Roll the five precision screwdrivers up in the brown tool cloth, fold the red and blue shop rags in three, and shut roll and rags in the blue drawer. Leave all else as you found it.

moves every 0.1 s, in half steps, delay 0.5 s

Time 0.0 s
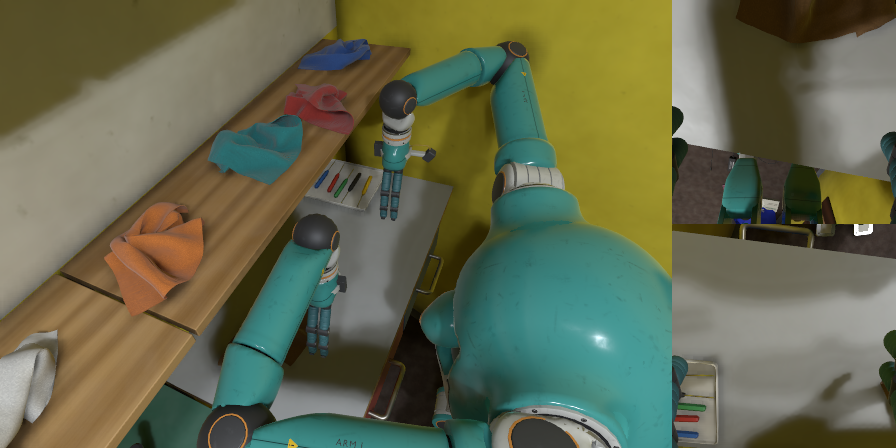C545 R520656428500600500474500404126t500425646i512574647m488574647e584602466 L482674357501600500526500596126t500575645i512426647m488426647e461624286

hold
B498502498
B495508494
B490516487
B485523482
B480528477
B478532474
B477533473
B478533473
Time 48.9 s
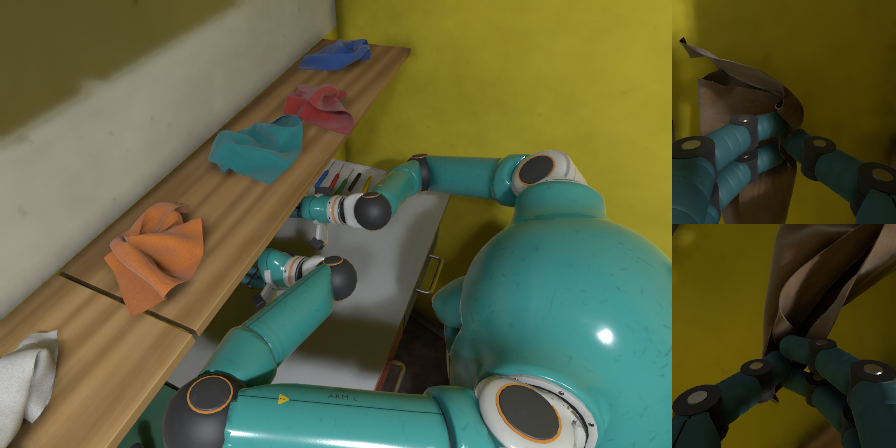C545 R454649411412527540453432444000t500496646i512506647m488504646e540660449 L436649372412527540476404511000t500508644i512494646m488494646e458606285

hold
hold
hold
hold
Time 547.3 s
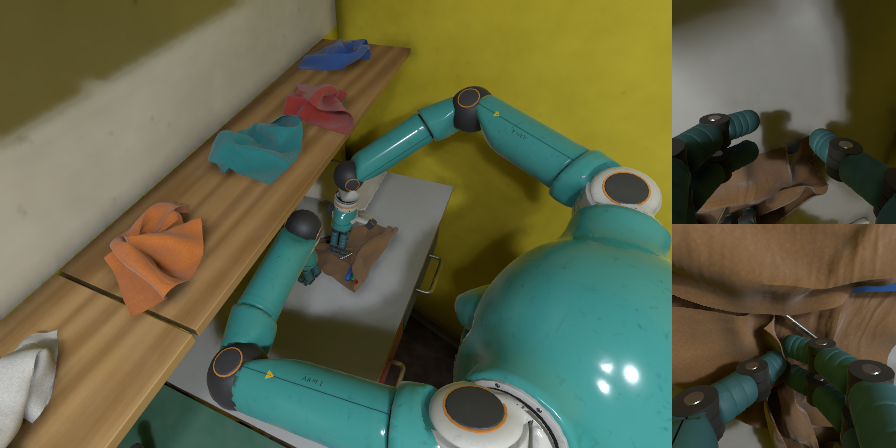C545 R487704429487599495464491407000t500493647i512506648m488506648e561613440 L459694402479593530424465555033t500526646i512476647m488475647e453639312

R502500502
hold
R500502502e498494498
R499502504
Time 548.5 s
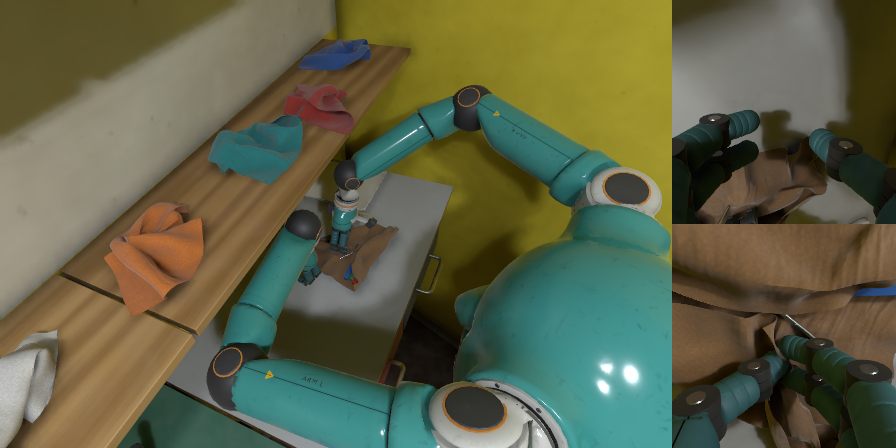C545 R487704430487599495464491407000t500494646i512505648m488504648e561612440 L459694402479593530424465555033t500526646i512476647m488475647e453639312

R501474504
R500482502
hold
hold
hold
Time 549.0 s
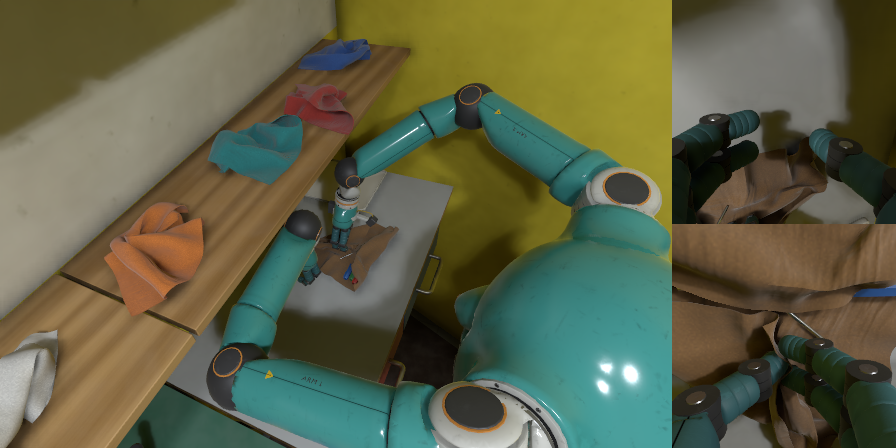C545 R487702431487599495464491407000t500494646i512505648m488504648e562611440 L459694402479593530424466555033t500526646i512476647m488475647e453639312

R501498504504494499500 L500500502500498500500
R501496508511490498500 L499500504
R498496512516484499500 L501500508500498500500
R498496514519480497500 L500500510
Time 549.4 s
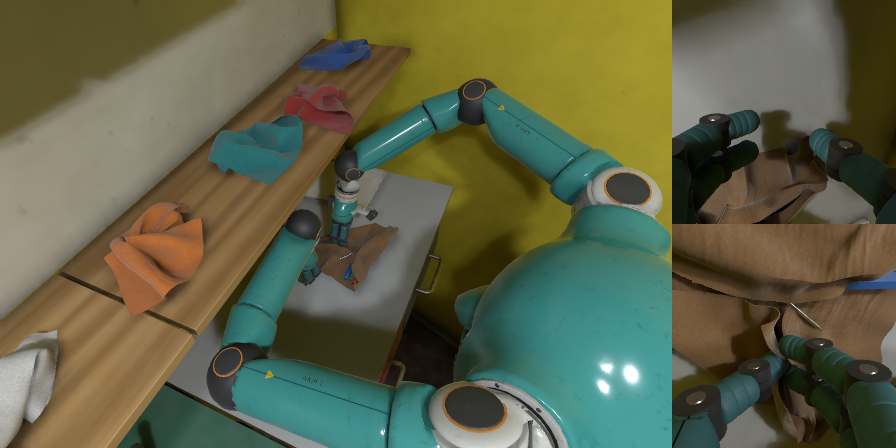C545 R487698431487599495464491407000t500494646i512505648m488504648e563609441 L459694402479593530424465555033t500526646i512476647m488475647e453639312

R499494518521478495500 L500500510500498502500
R499492518523478496500e486478486 L500500510502496502500
R501492516523478496500 L500502510502496502500
R499494516521478497500 L498502510
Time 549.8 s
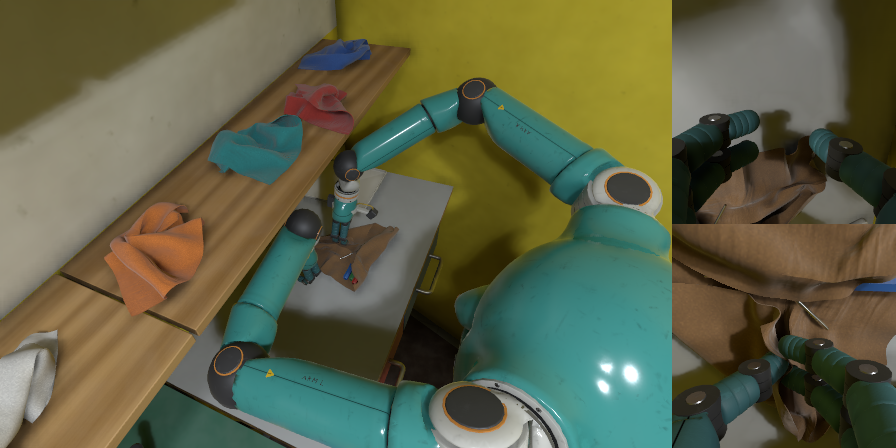C545 R487698433488599500469496405000t500494646i512505648m488504648e562608440 L459694402479593530424465555033t500526646i512476647m488475647e453639313

R499492518521478497500 L498498512500498502500
R501494518521478495500 L500500512500496502500
R501496518517474497500 L502502511
R499500522512472498500 L500502510502498500500
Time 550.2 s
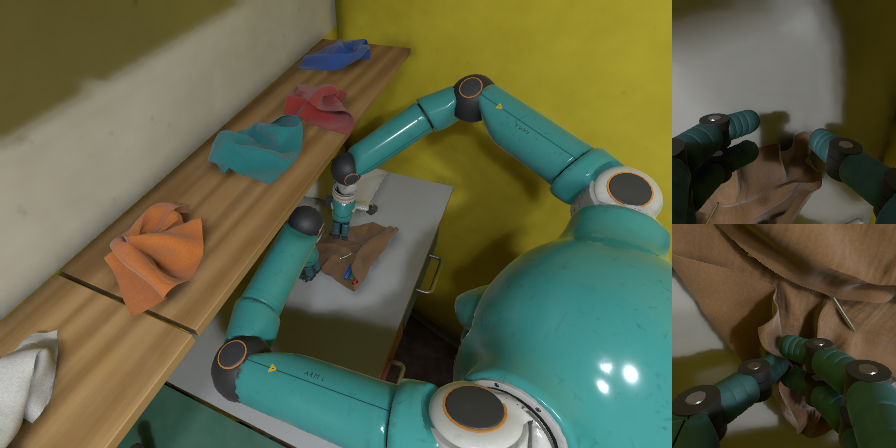C545 R487696436490599513485512402000t500494646i512505648m488504648e560605438 L459694405478593529423465553033t500526646i512476647m488475647e454639315

R496502526508472501500 L500500510502496500500
R498502526504470501500e515500510 L500500510500496502500
R498502526502468500500e517500511 L500500510
R496502526504468501500 L500500510500498502500
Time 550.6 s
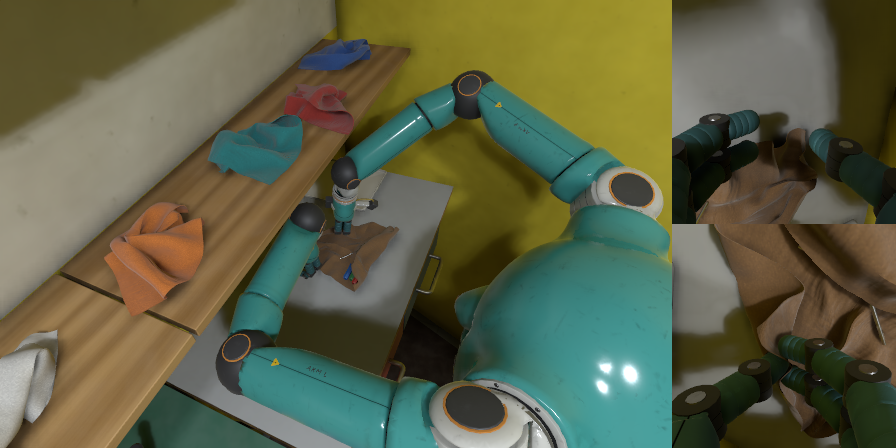C545 R487695441489596526502527404000t500494646i512504648m488504648e558602436 L459694407476593529422464551033t500526646i512476647m488475647e455639317

R498504528504470501500 L498500510502496502500
R498504526502470500500 L498502510
R496502526502468500500 L500500512500498500500
R496502526504470503500 L502500511500498500500
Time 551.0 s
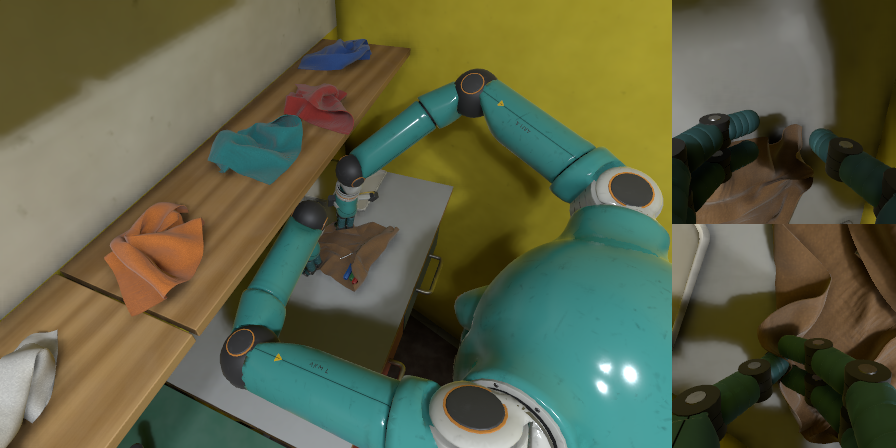C545 R487695446483595528523531408000t500494646i512504648m488504648e560602437 L459694409474592529421463549033t500526646i512476647m488475647e456640320

R497502522504476503500 L501500508500498502500
R499500516502484500500 L499500504500498502500
R499500506500492500500 L500500502
hold
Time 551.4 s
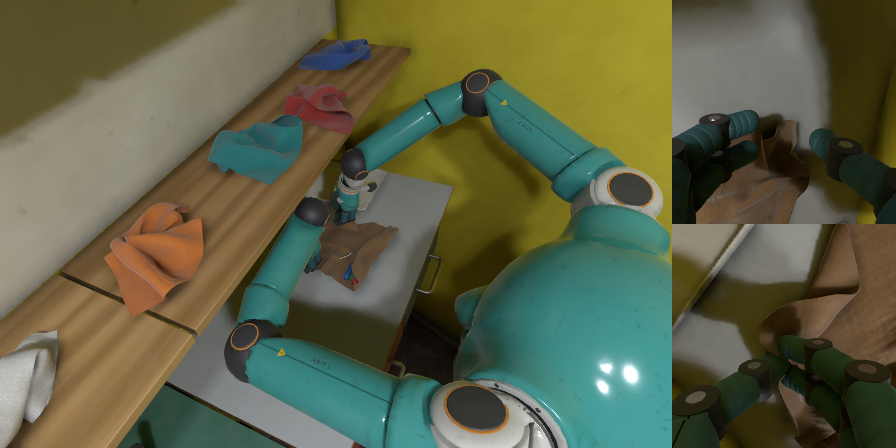C545 R486696451477594525543533416000t500494646i512504648m488504648e564604440 L459694411473592529421462548033t500526646i512476647m488475647e457639322

hold
hold
hold
hold
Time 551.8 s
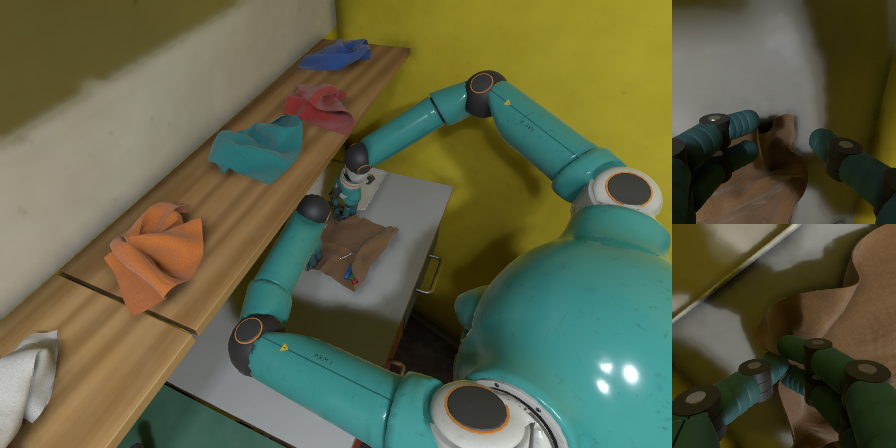C545 R485696455473594523556535424000t500494646i512504647m488504648e567606442 L459694413472592528421461547033t500526646i512476647m488475647e458639324

R502492498504496503500
R505482495509494507500
R507472493515490510500e520466501
R509464491516488513500e524460500
R510462489518488515500
R509462491518488517500
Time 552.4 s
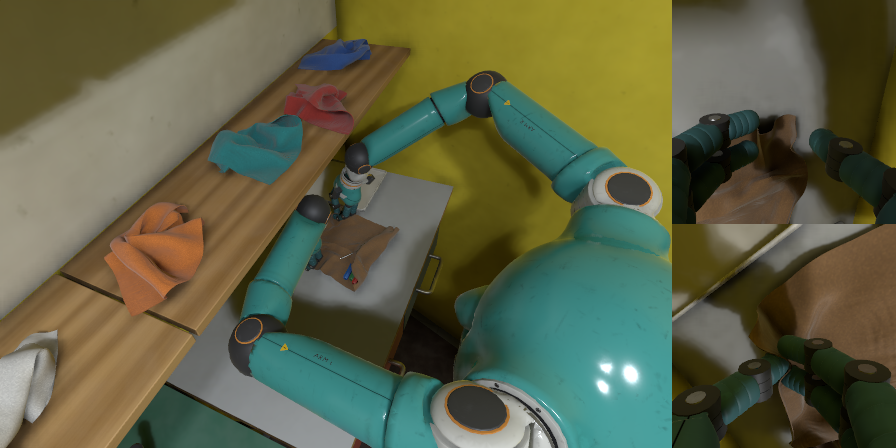C545 R485696455473593523556535425000t500494646i512504647m488504648e567606443 L459694413472592528421461547033t500526646i512476647m488475647e458639324

R509474493514490512500
R505480495509492507500
R501488496
R500496498502498502500
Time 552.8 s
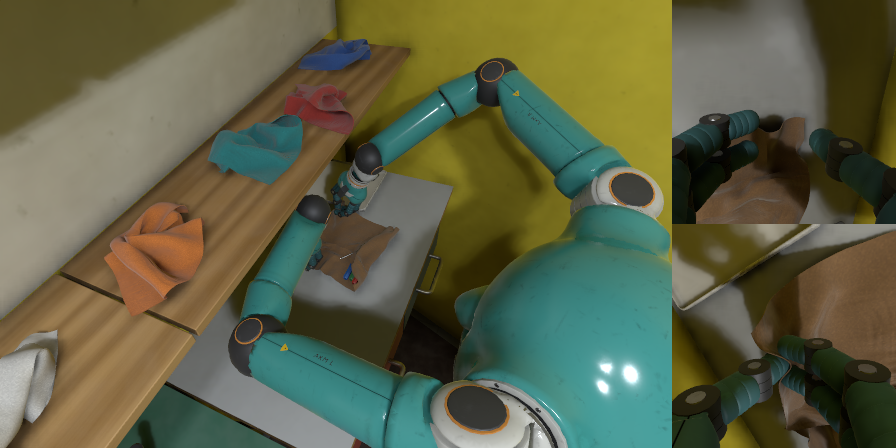C545 R486689454463588530558547434000t500494646i512504647m488504648e571600443 L459694413472592528421461547033t500526646i512476647m488475647e458639324

hold
hold
hold
hold
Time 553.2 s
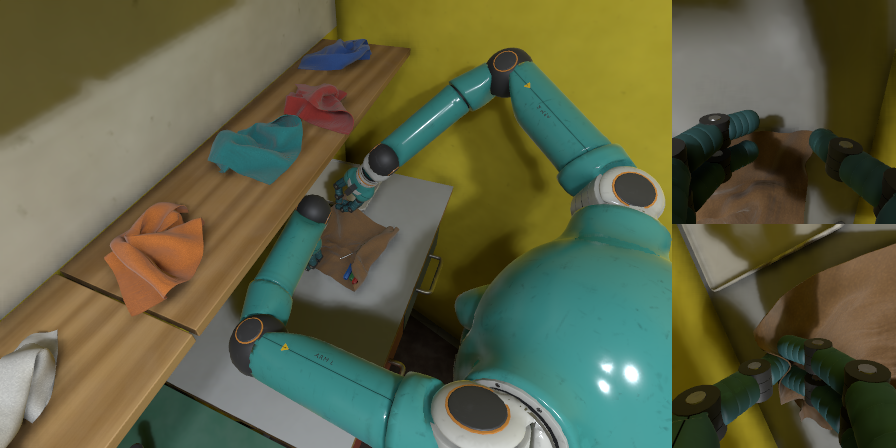C545 R488684453454581535558558442000t500495646i512504647m488504648e577596444 L459694413472592528421461547033t500526646i512476647m488475647e459639324

L500500502t500499500i500502500m500501500
L500502510503504496500t500497499i500502499m500502499
L503502521505508493500t500494499i500505499m500505499
L505504531506510491500t500499500i500501500m500501500
L506506539506514489500t500497499i500503499m500503499
L505506543506514487500t500500501i500500501m500501500
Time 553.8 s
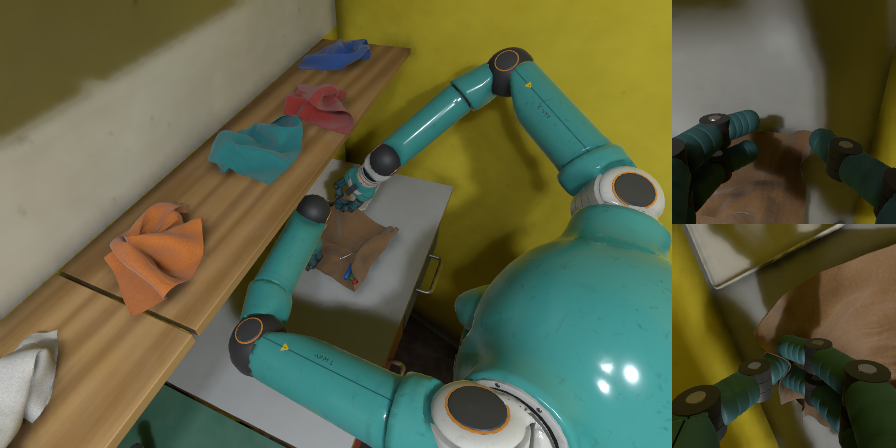C545 R488683452453581535558558443000t500495646i512504647m488504648e577596444 L459694413472592528421461547033t500526646i512476647m488475647e459639324

L505506543506514487500
L506506541506516487500m500500501
L506506541506516487500
L504510541504514486500i500500499
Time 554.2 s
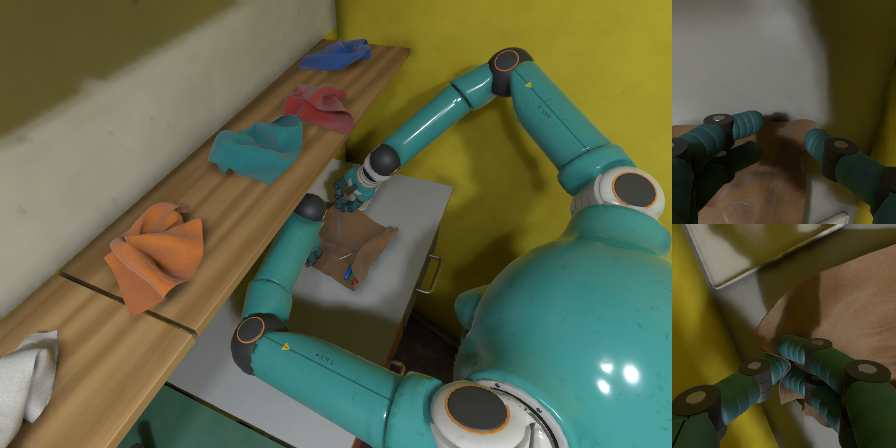C545 R488683452453581535558558443000t500495646i512504647m488504648e577596444 L460695417477592532421463549026t500522645i512479646m488478646e459640325

L500514540500512486500
L498518536496510485500
L499522532496508487500
L499524522497506491500
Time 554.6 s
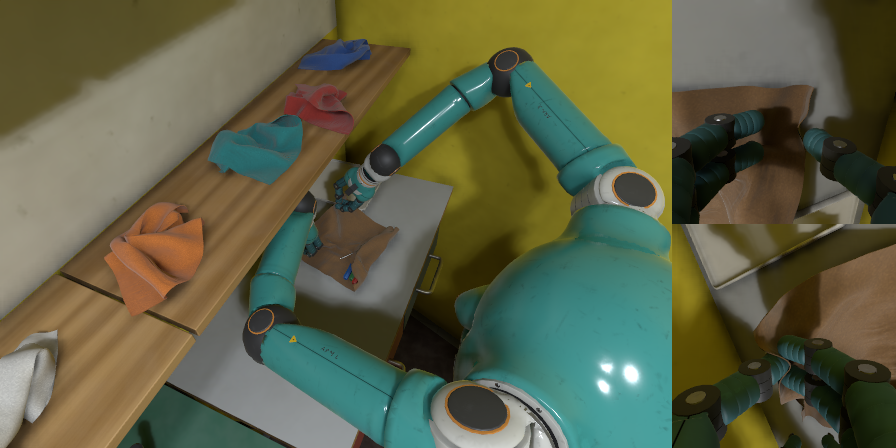C545 R488683452453581535558558443000t500495646i512504647m488504648e577596444 L461696426490592537424469556026t500522646i512479647m488479646e463641330

L498522512498502498500
L499512506
hold
hold
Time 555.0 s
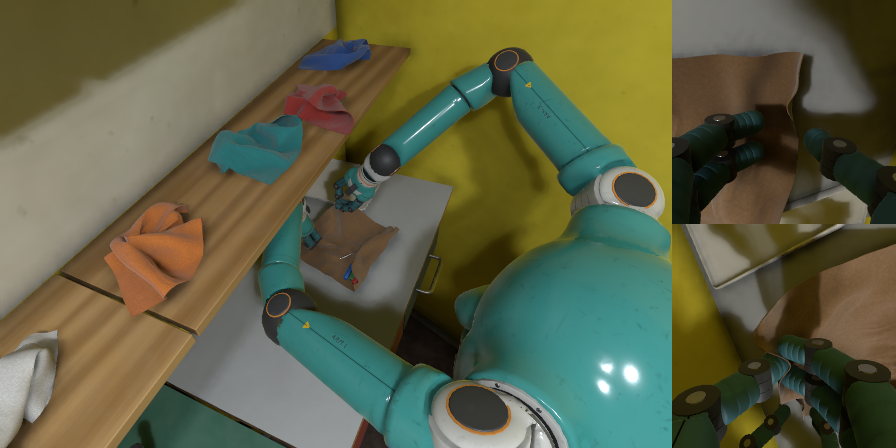C545 R488683452453581535558558443000t500495646i512504647m488504648e577596444 L461699435503592538426477563026t500522646i512479646m488479647e470642339

hold
hold
Lt500494500i500504501m500505500
hold
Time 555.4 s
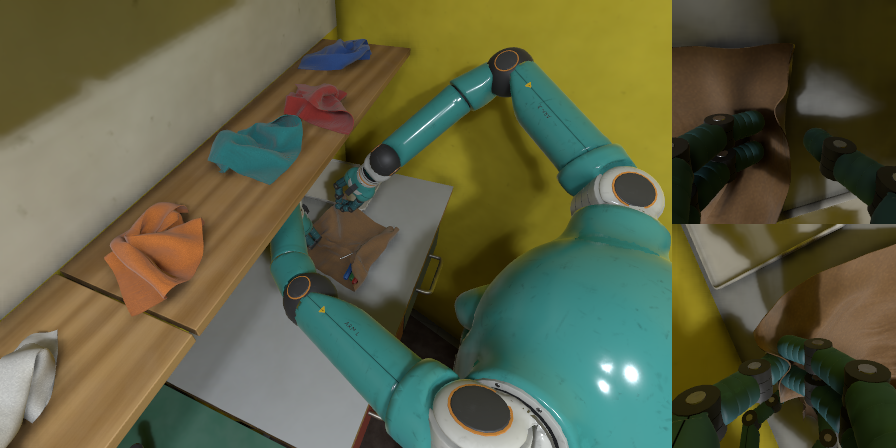C545 R488683452453581535558558443000t500495646i512504647m488504648e577596444 L461703438508593537427480565026t500522646i512479646m488479647e477642345

Lt500494500i500505500m500506500
Lt500494500i500506500m500506500
Lt500494500i500506500m500506500
Lt500494500i500506500m500506500
Lt500494500i500506500m500506500
Lt500494500i500506500m500506500
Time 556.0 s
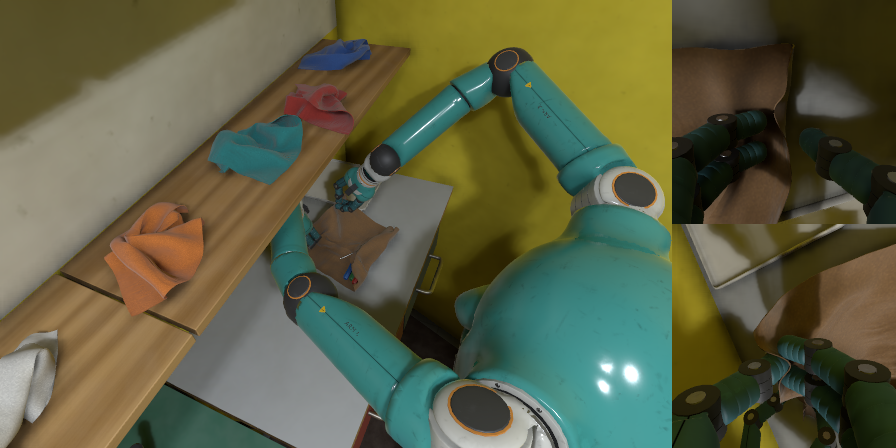C545 R488683452453581535558558443000t500495646i512504647m488504648e577596444 L461703438507593537427480565019t500518646i512481647m488482647e477642345

Lt500494500i500506500m500506500
Lt500494499i500506499m500506499
Lt500495499i500507499m500507499
Li500504498m500504498
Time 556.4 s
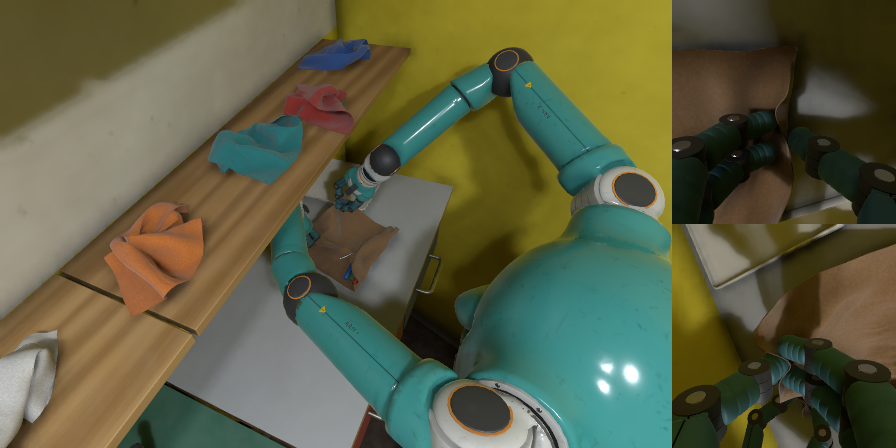C545 R488683452453581535558558443000t500495646i512504647m488504648e577596444 L461703438507593537427480565006t500511646i512488647m488489647e477642345

Lt500492496i500506497m500507497
Lt500489495i500508496m500508496
Li500508497
L500502500
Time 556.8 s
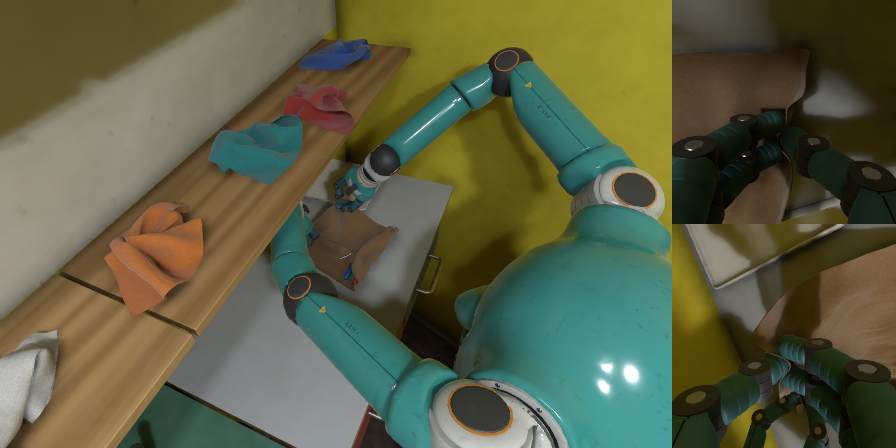C545 R488683452453581535558558443000t500495646i512504647m488504648e577596444 L461703438507593537427480565000t500506647i512493648m488494648e477642345

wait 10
R505500507 L504492499503498507500
R510498514500498498500 L513484496508498515500
R517498521500496498500 L520478491511496522500
R520498525502496498500 L526472490514496527500
R522498530502496498500 L528470490514496529500
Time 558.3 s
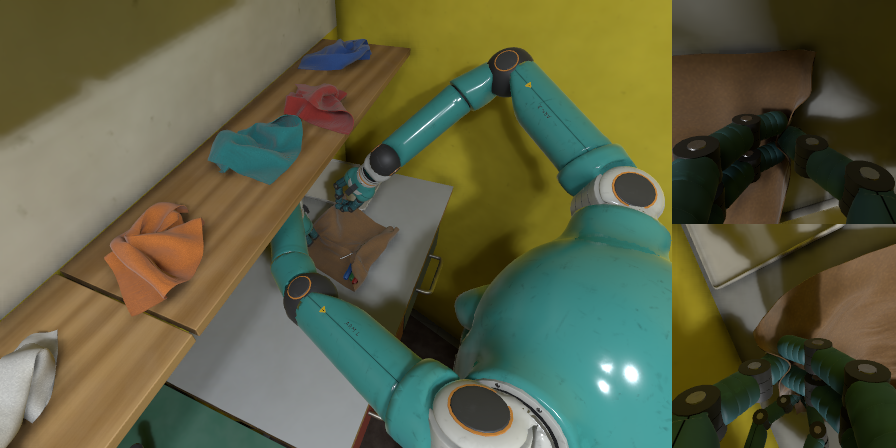C545 R488683452453581535558558443000t500495646i512504647m488504648e577596444 L461703438507593537427480565000t500505647i512494647m488494648e477642345

R520498525502496498500 L530470491514496529500
R522494514 L530468491515494531500
R525490496 L530466487512494528500
R525484484 L536452479503492521500
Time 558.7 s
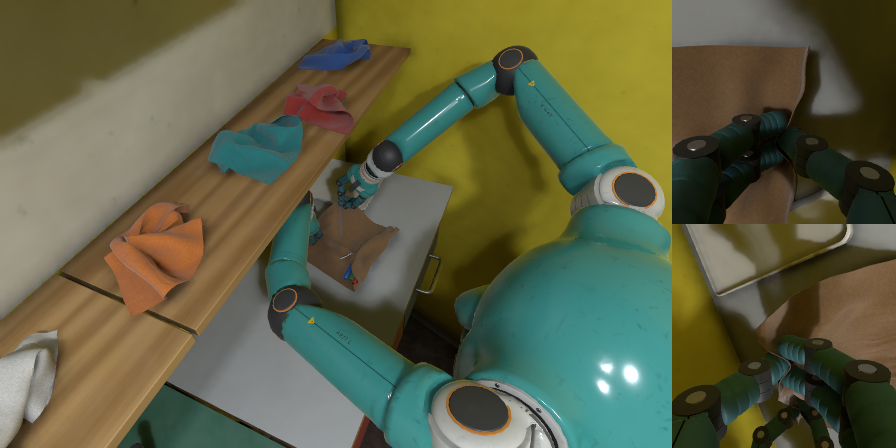C545 R490683456453581534559558444000t500495646i512504647m488504648e580596445 L464699437495591542429467562000t500505647i512494647m488494648e471643339

R524484479 L537440473494490515500
R519488483 L530446478491490509500
R514494488 L521464485491494505500
L509482491495496503500
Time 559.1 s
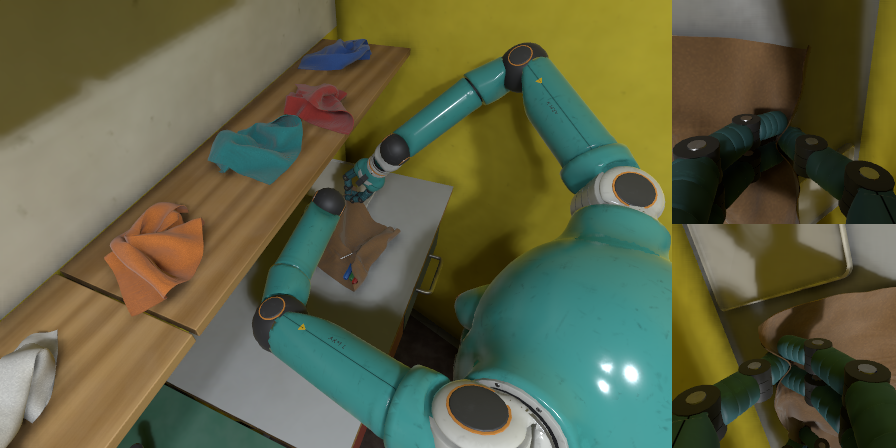C545 R495682460453581534561558446000t500495646i512504647m488504648e585595446 L470693435474582551436446555000t500505646i512494647m488494648e466641334

R500498498
hold
hold
hold
